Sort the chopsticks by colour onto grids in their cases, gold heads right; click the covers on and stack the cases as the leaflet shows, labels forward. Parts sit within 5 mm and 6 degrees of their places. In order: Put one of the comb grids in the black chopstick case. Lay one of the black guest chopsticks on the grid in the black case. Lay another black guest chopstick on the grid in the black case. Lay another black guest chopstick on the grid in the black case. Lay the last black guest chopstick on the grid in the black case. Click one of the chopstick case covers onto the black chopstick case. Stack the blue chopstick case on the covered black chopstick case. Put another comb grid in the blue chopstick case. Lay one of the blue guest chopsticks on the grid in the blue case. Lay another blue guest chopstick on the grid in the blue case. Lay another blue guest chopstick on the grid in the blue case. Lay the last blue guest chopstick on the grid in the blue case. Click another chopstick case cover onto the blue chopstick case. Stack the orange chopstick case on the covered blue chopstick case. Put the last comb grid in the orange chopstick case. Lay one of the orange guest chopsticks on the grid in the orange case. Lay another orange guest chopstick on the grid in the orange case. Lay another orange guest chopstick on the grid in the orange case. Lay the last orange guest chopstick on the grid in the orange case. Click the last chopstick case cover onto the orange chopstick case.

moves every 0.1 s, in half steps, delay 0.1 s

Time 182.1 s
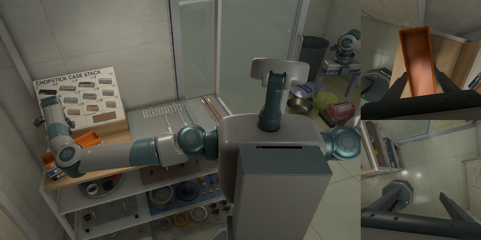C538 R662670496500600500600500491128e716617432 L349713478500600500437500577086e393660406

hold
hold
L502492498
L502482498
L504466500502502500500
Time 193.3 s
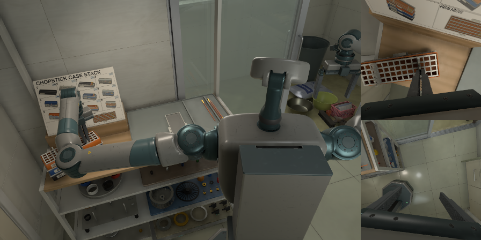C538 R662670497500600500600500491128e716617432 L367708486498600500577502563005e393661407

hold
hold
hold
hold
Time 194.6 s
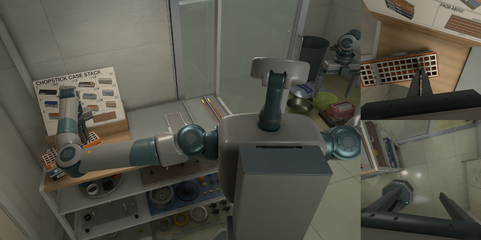C538 R662670496500600500600500491128e716617432 L367708486499600501577500563005e393661407

L498520498
L500530498e500508498
L500530498
L500522498
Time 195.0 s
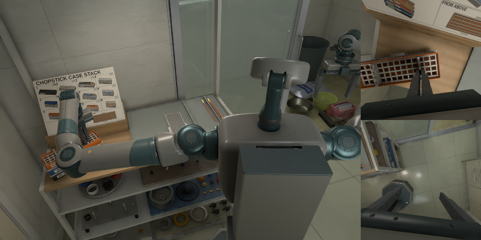C538 R662670496500600500600500491128e716617432 L367712486499600500577500563005e393662406

L500510498
hold
hold
hold
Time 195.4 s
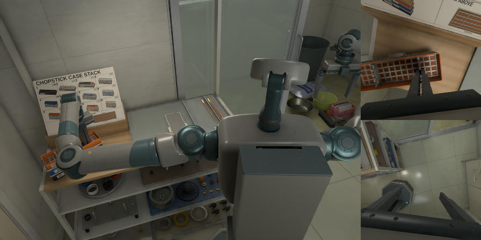C538 R662670496500600500600500491128e716617432 L367715486499600501577500563005e393662406

L502498498500500500510
L502498498500500500509
hold
hold
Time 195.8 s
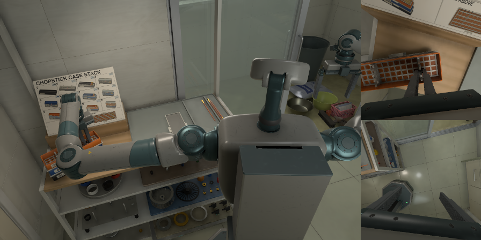C538 R662670496500600500600500491128e716617432 L367715486499600500577500563014e393662406

L502494498
L502486498
L502474498
L502456498
L502442498
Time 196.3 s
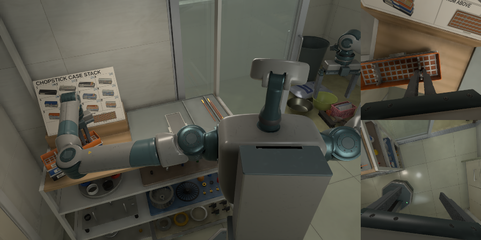C538 R662670496500600500600500491128e716617432 L367712486499600500577500563014e393661406

L502446500
L507464507500502500500
L522482526500510500500
L540492549500520500500
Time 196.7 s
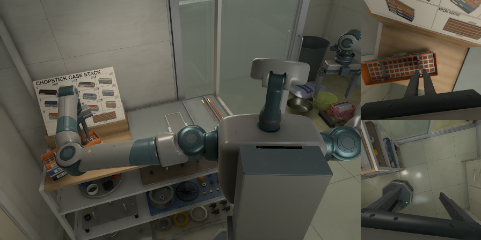C538 R662670496500600500600500491128e716617432 L368705487500600501578500562014e393659409

L570496580500532500500
L596496604500544500500
L619496614500550500500
L635496611500554500500
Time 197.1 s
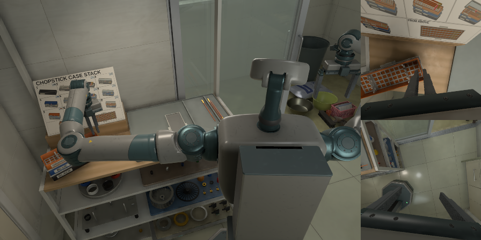C538 R662670496500600500600500491128e716617432 L381705503499600500590501544014e393653420

L650496599500554498500
L660498585500554498506
L669498566500556498500e522462580
L677498549502556498500e522460576
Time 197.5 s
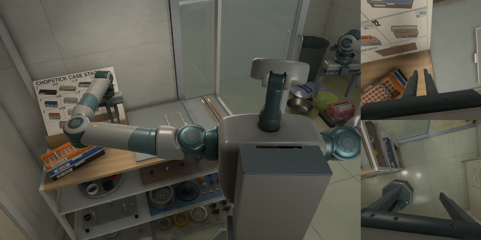C538 R662670496500600500600500491128e716617432 L406705519499600500599501514020e396647435

L680496529502556498500
L684496511500554498500
L685496497500554498500
L684496485500556498500
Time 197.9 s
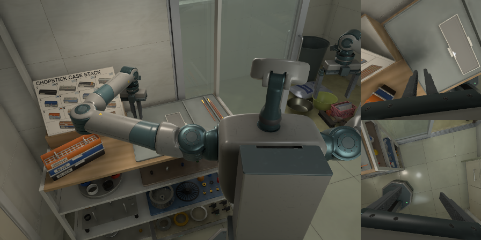C538 R662670496500600500600500491128e716617432 L436705523499600500598501482020e399641447

L683498475500556498500e536468575
L681498467500556498500e542464580
L680498461500556498500e551458586
L680496457500556496500e559458591
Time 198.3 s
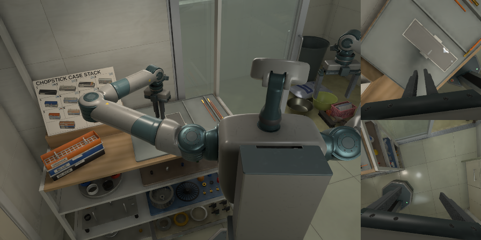C538 R663670496500600500600500491128e716617432 L466705519499600500587501452020e406635460

L680496455498554496500e574458602
L680500457498554498500e587458612
L680514459498556498500e606468621
L680530463500556498500e624482627
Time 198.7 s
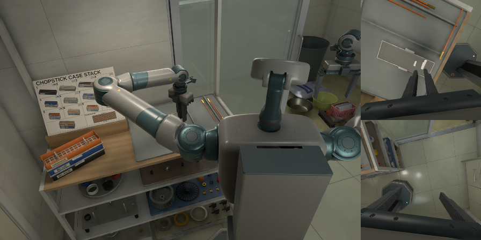C538 R663670496500600500600500491128e716617432 L496705513499600500568501427020e420628478

L681558471500556498500e638500630
L678580479500554496500e652522627
L662592487500548496500e651542613
L637588493500540496500e633548589
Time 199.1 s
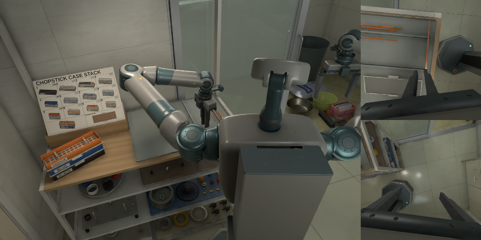C538 R663670496500600500600500491128e716617432 L525717509499600500542500409020e444629499

L596566498500528496500
L558540501500518496500
L528518502
L510506501502504498500
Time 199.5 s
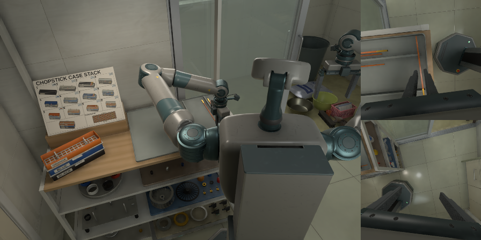C538 R663670496500600500600500491128e716617432 L538726509500600499530499405020e456635507

L502502500
hold
hold
hold
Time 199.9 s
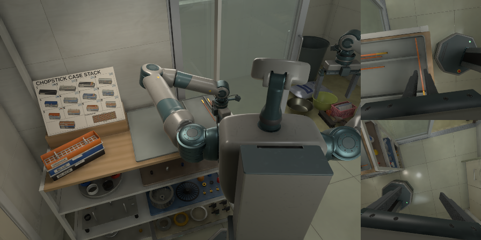C538 R663670496500600500600500491128e716617432 L539726510500600500530500404020e457635507

hold
hold
L494500500
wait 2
L496498498
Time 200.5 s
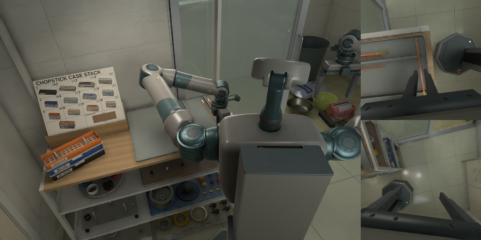C538 R663670496500600500600500491128e716617432 L538726510500600500530500404020e456635507

hold
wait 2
L498504498
L498508498
L498520498
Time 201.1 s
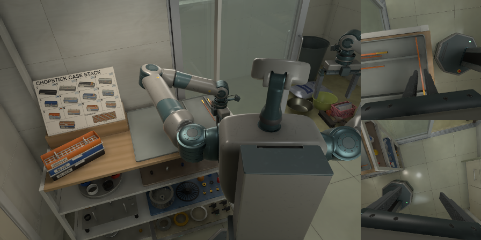C538 R663670496500600500600500491128e716617432 L538727510500600500530500404020e456635507

L498528500
L498526500
L498520500
L498510498
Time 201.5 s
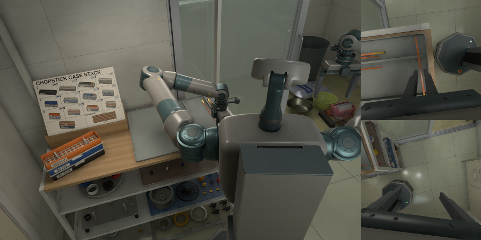C538 R663670496500600500600500491128e716617432 L538731510500600500530500404020e457638508

hold
hold
L498500498500500500480
hold
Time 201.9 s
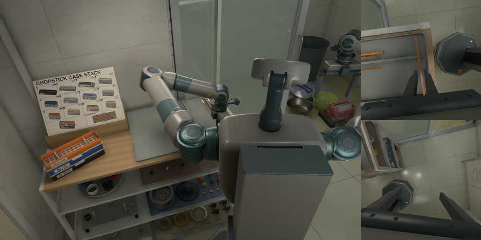C538 R663670496500600500600500491128e716617432 L538732510500600500530500404005e457639508

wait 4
L492492497500496500500
L480480496500490500500
L450450492500474500500
L417418487500458500500e412448447
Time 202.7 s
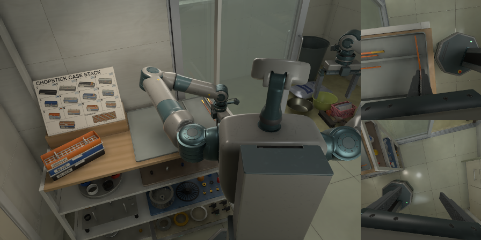C538 R663670496500600500600500491128e716617432 L536730510500600500533500406004e453637506

L379388482500438500500e377436416
L353372478500424500500e355436388
L338384475498416500500e346456367
L330406474498412500500e353478355
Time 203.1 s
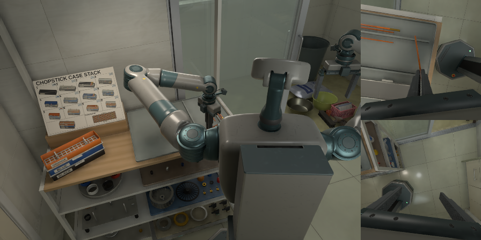C538 R663670496500600500600500491128e716617432 L513710506501600501568500427004e431627489

L328442474498410502500
L326468474498408502500
L326488474498408502500
L326496474498408502500
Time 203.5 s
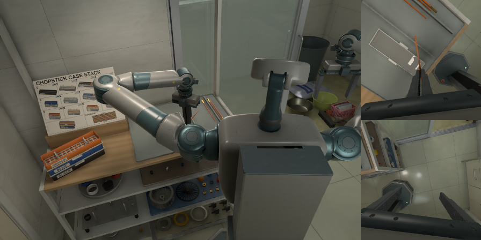C538 R663670496500600500600500491128e716617432 L489703503501600501593499464004e409631463

L325500476498408502500
L325500476500408504500
L326500474500408504500
L326500474500410504500
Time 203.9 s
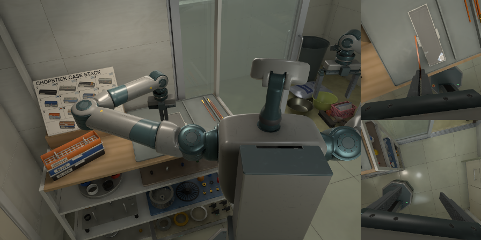C538 R662670496500600500600500491128e716617432 L460702499501600501599498516004e396644438

L326500474498410502500
L326500474498408502500e484562396
L324498473498408502500e493558413
L324498473500408504500
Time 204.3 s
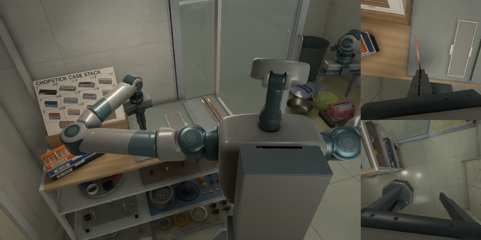C538 R662670496500600500600500491128e716617432 L428703494501600501573499568004e393655419

L326500474500408504500
L326502474498408504500
L326500474498408504500
L326498474498408504500
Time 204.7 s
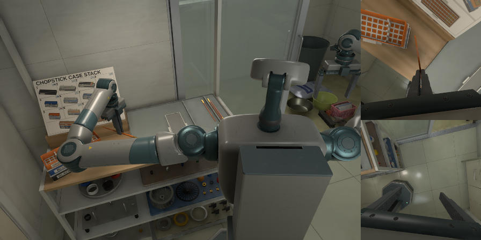C538 R662670496500600500600500491128e716617432 L403703491501600500536499593004e393660409

L326498474500408504500
L326498474500410504500
L326498474500410504500
L330498474500412504500e500488526
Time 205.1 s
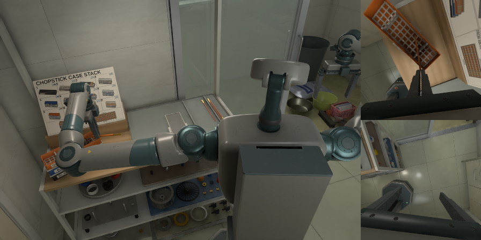C538 R662670496500600500600500491128e716617432 L375703487501600500484500599004e393659408

L347502477500420504500
L371508479500432504500
L409512486500452504500
L443514489500470504500
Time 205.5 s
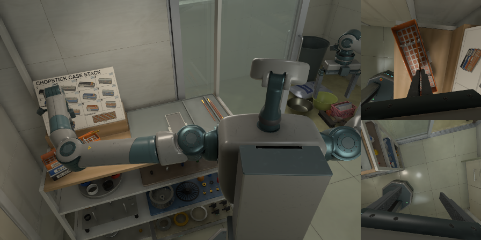C538 R662670496500600500600500491128e716617432 L350704483501600500444501583004e393656413

L472508496500484504500
hold
hold
hold
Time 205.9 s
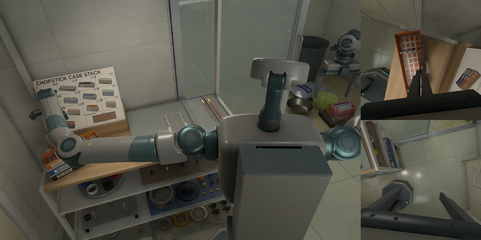C538 R662670496500600500600500491128e716617432 L345706482500600500436500577004e393656414

hold
hold
hold
L506496498
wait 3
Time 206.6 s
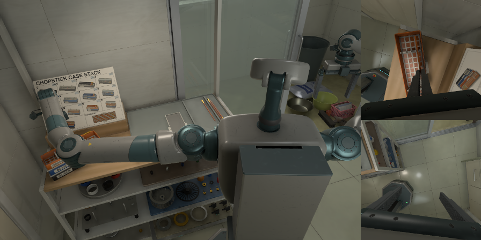C538 R662670496500600500600500491128e716617432 L346706483500600500436500577004e393656414

hold
L502500496
L502504496
L502514496
L502522498
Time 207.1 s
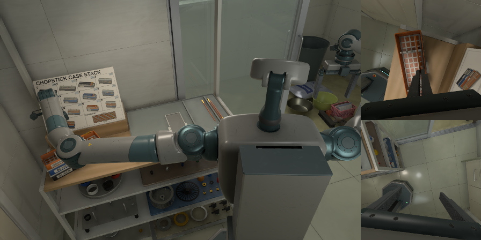C538 R662670496500600500600500491128e716617432 L346707482500600500436500577004e393656413

L502530498
L502530498
L502524498
L500514498500500500510
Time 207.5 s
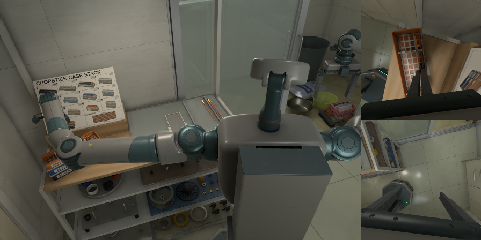C538 R662670496500600500600500491128e716617432 L346712482500600500436500577004e393657412

L500506498500500500504
L502500498
hold
hold
hold
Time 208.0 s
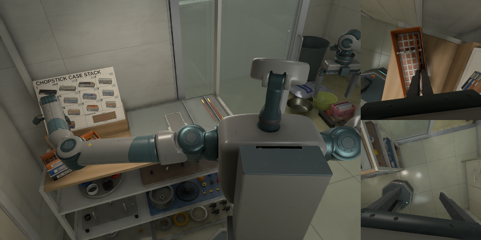C538 R662670496500600500600500491128e716617432 L346713482500600500436500577007e393657412

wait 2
L502486498
L502474498
L508454501500502500500
L517440507500506500500
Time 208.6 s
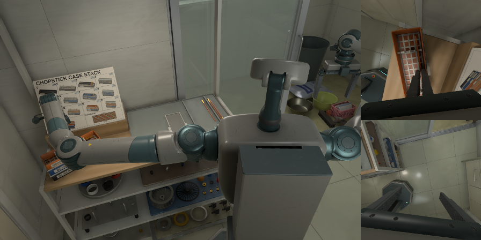C538 R662670496500600500600500491128e716617432 L346710482500600500436500577007e393656413

L546446522500514500500
L577464536500524500500e501502508
L614482554500534500500e502506506
L639492564500542500500
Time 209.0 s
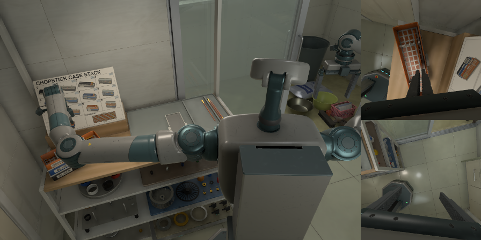C538 R662670496500600500600500491128e716617432 L356703488499600500445500584007e393656414

L655496573500548500500
L664498576500552498500
L666498578500552498500
L668498578500552498500
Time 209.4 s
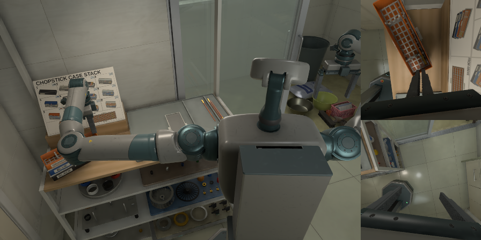C538 R662670496500600500600500491128e716617432 L382703501498600500471500596007e393653418

L668498578500552498500
L668498578500552496506
L668500578500552496500
L668500578500552496500e529454609
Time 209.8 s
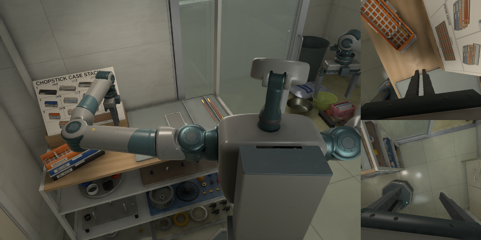C538 R662670496500600500600500491128e716617432 L409703515499600500500500600013e395648432

L668500578500550498500
L668496578500550498500
L666496578500552498500
L666498578500552498500e564454628
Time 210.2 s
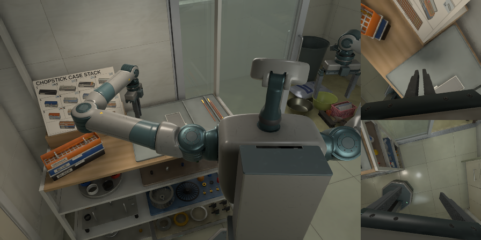C538 R662670496500600500600500491128e716617432 L436703528499600500529501596013e401640451

L666500578500552498500e574458628
L666500580502552498500e586464631
L666498580502552498500e596472630
L666498578502550498500e604474625
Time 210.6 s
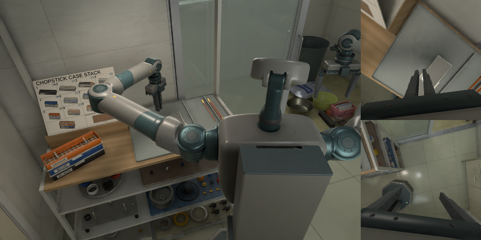C538 R663670496500600500600500491128e716617432 L463703542499600500556501583013e414633472

L666502578500550498500e614480622
L666510578500550498500e623490616
L664532578502552498500e631506613
L664558578502552498500
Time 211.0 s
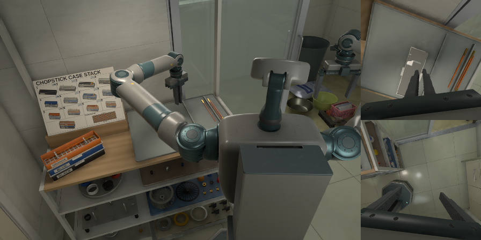C538 R663670496500600500600500491128e716617432 L490705555499600499577501563013e434631492

L662586578502552498500
L658604575502550498500
L643608568502544498500
L620596558502538498500
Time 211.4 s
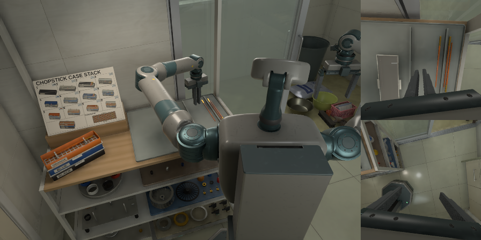C538 R663670496500600500600500491128e716617432 L517720568500600499592501538013e458639508

L583568541502526498500
L550540524504516498500
L521518512
hold
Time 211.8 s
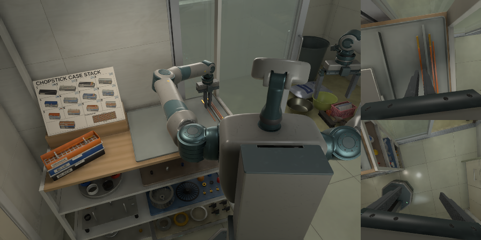C538 R663670496500600500600500491128e716617432 L528729574500600500596500527013e470646513

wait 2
L498500498500500500500
hold
L496500498
L496504500
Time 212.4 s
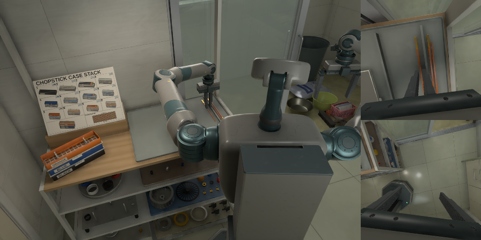C538 R663670496500600500600500491128e716617432 L528730574500600500596500527013e470646513

L496514500
L498524500
L498528498
L498524498
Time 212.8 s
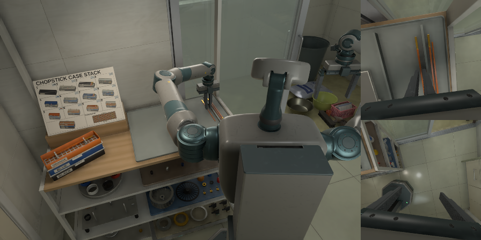C538 R663670496500600500600500491128e716617432 L528733575500600500596500527013e470648514

L498514498
L498506498
L498502498
L498500498500500500487
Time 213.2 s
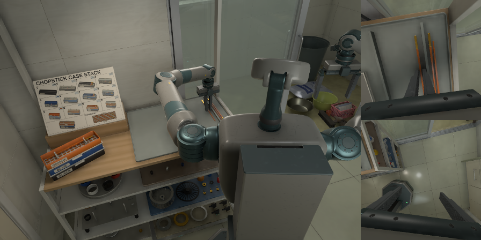C538 R663670496500600500600500491128e716617432 L528735575500600500596500527013e470649514

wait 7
L496500498
hold
hold
L491492493500502500500
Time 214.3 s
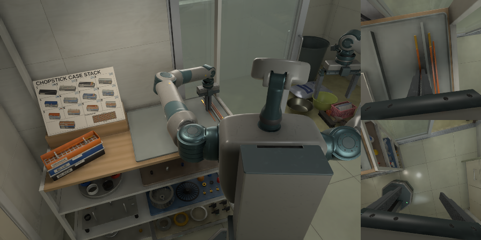C538 R663670496500600500600500491128e716617432 L528735575500600500596500527004e470649514

L479482488
L454450474500508500500
L423418458500514500500
L391382437500520500500e384430448
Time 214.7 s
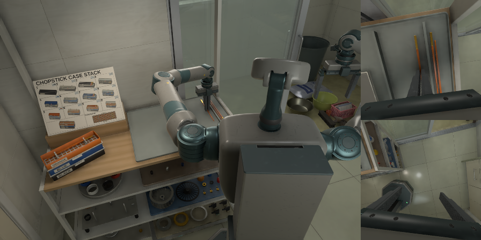C538 R663670497500600500600500491128e716617432 L524731572500600500597500524004e463645511

L364364421500524500500e362422426
L349368411498528500500e357430412
L343386407496530500500
L343422407496530500500
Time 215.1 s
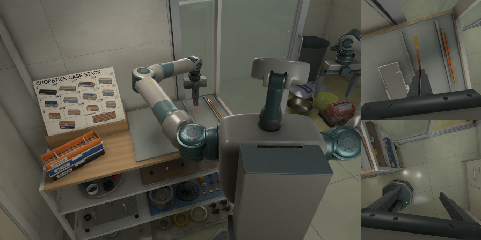C538 R663670496500600500600500491128e716617431 L502710560500600502599500510004e439633497

L341454407496530502500
L341480407498530502500
L341492407498530502500
L341498407498530500500
